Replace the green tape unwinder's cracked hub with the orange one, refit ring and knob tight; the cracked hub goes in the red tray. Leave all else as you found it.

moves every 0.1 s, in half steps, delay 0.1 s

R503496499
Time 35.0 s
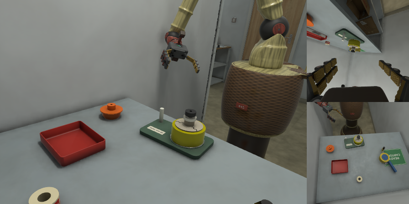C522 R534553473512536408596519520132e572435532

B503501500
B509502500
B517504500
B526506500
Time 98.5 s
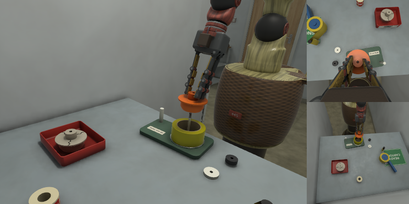C522 R535555403477595478429500571032e600411468

hold
hold
hold
hold
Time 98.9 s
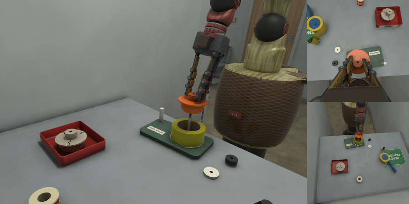C522 R535555403477595477429500571032e599411468

hold
R501496503
hold
R500496504
hold
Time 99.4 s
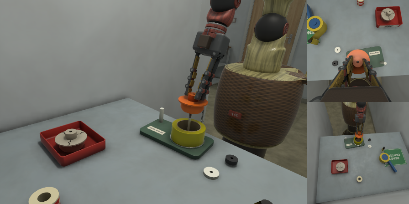C522 R535555403477595477429500571032e599411467

hold
hold
R500500504
R499504506
R497512505
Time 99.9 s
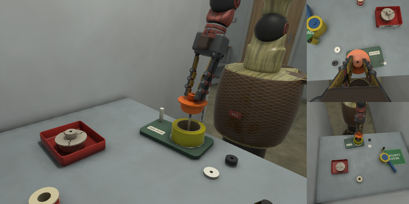C522 R535556403477595477429500571032e599411467

R498516503
R501510503
R501500503499500502500
hold
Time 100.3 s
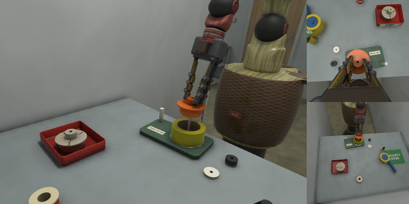C522 R534559403477595477429500571032e597413466

hold
R501512503
R501530503
R501546503
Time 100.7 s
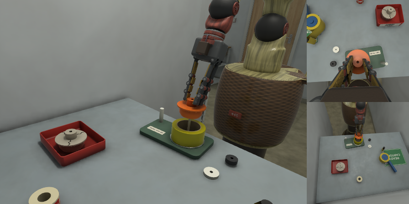C522 R534560404476594477429500571032e597413465

R500550504
R500548504
R501544505
R501532505
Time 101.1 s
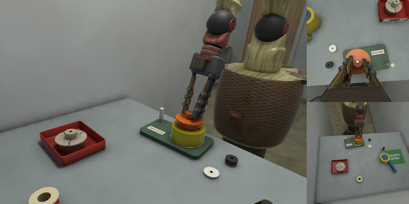C522 R534572403476594477429500571032e591419460

R501520505
hold
R501500505
hold
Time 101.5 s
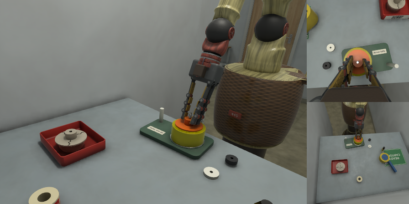C522 R534577403476594477429500571032e589422457

hold
R501498505500500500518
hold
hold
hold
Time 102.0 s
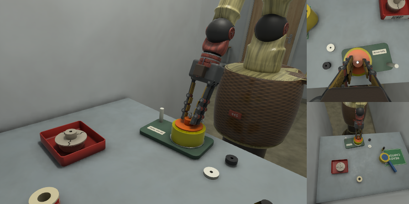C522 R534577403476594477429499571032e589422457

hold
hold
hold
R499496502
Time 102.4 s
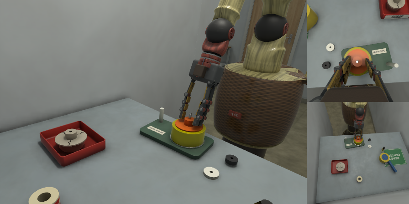C522 R534577404476594477429499571050e589422457

hold
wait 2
R501478503
R501458503
R500436500
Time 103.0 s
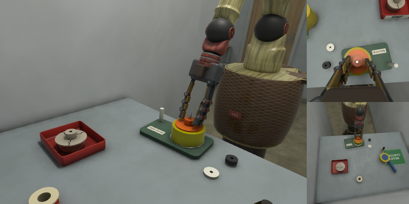C522 R534577404476594477429499571050e589421458

R503428499501500498516
R506438482502496497500
R510460462506492494500
R517482436507488492500
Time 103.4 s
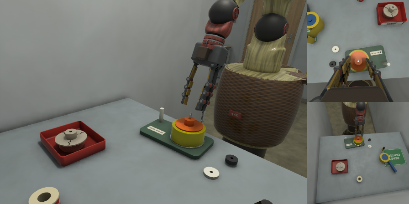C522 R535562402477595477429500570050e596415463

R520496417510486490500
R525500408514484487500
R528504408515484486500
R528518412515486486500
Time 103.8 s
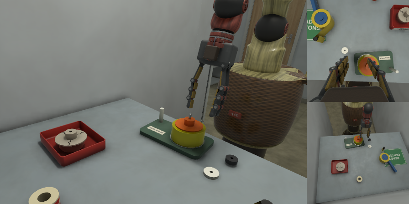C522 R539561385486598484422499562066e594418453

R523538421516488488500
R519564439513490489500
R514580460510494490500
R507586483507496492500
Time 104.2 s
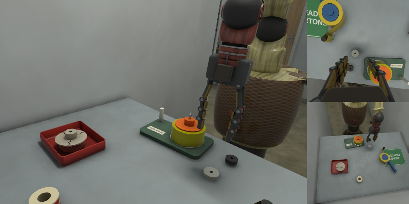C522 R544569368496600496416499555066e589429436

R502580497502498497500
R502562504500500500500
R500540504
R501518503
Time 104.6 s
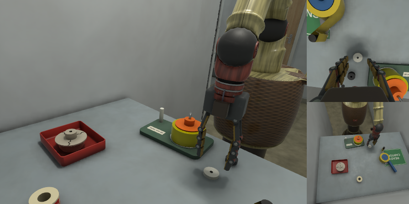C522 R545586365500600500416500553066e584441426

hold
hold
hold
R500514504500500500491
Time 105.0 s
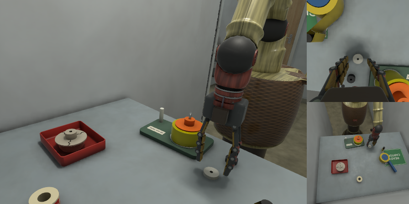C522 R545589365499600500416500554066e583442425

R500530504
R500536504
R499526502
R501512503
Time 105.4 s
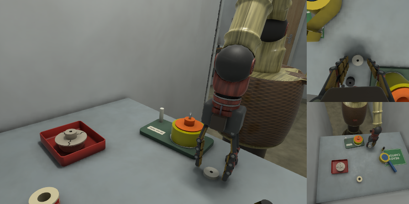C522 R545595365500600500416499554063e582446423

R501500503
R501496503498500499473
hold
hold
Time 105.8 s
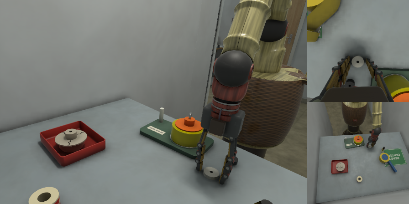C522 R545597365500600500416500554056e581447422

hold
hold
hold
hold
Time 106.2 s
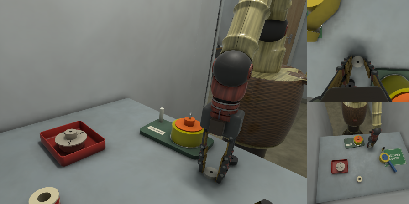C522 R545597365500600500416500554039e581447422

hold
hold
hold
R501478503
R501458503
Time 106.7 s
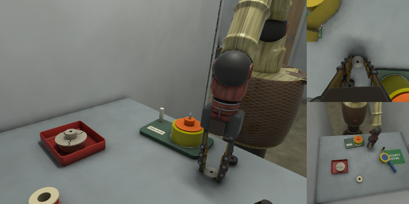C522 R545597365500600500416500554039e581447422

R499432502
R499418506
R496404514500502500500
R493404524500504500500
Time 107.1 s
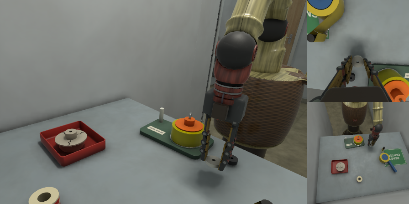C522 R545587365500600499416500553039e584439427

R487412543503506499500
R480426562503510499500
R474446580501512498500
R473466591501514498500
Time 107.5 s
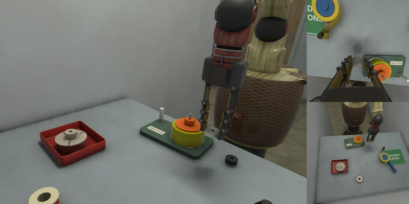C522 R543566373499600499418500557039e587427438

R473482595503516499500
R471492594502518501500
R475500583502516501500
R481506568502512501500
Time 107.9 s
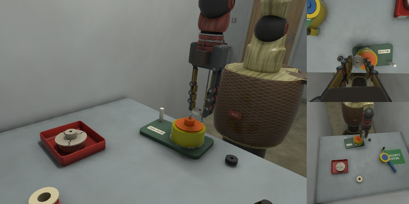C522 R537562390500600499424501565039e587421450

R488514544503508499500
R493522524
R498514508500502500500
R501504503
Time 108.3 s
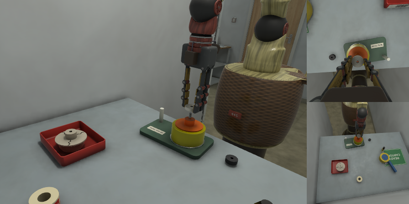C522 R534565402501600500430500571039e585421453

hold
hold
hold
hold
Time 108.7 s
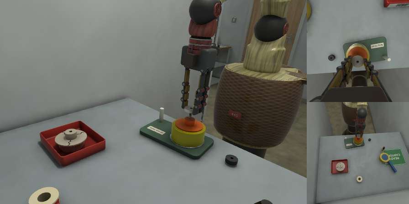C522 R534566403500600500430500572039e585421453

hold
hold
R501498503
R501500503
R501508503
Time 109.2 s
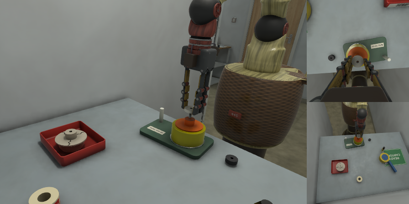C522 R534566402500600500430500572039e585421453

R501514503
R501512503
hold
hold
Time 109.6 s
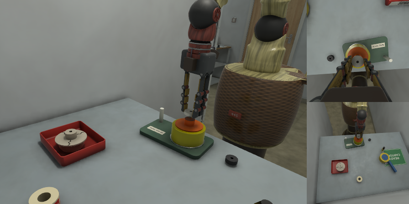C522 R534569402500600500430500572039e583423452

hold
R500504504
R498514503
R499518502
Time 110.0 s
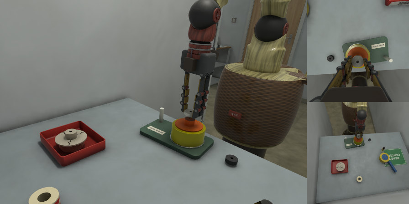C522 R534570403500600500430500572039e583423452

R501516503
R502508504
hold
hold
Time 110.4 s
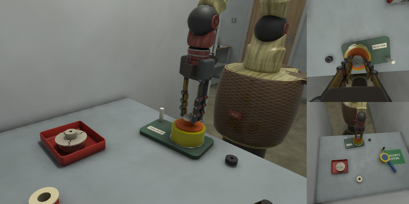C522 R534573402500600500430500572039e582425451

R501496503500500500519
hold
R499498502
hold
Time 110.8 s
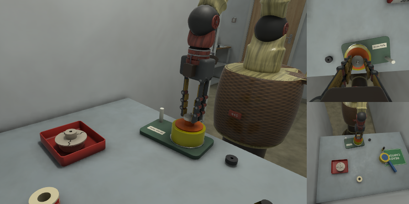C522 R534573402500600500430500572039e582425451

hold
hold
hold
hold
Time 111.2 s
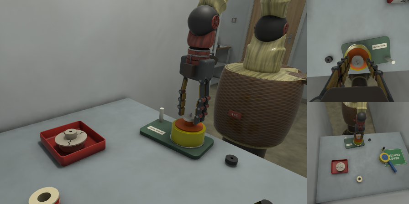C522 R533573402500600500430500572058e582425450

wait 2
R501476503
R501454503
R505438499500494500500
R516438493500486500508
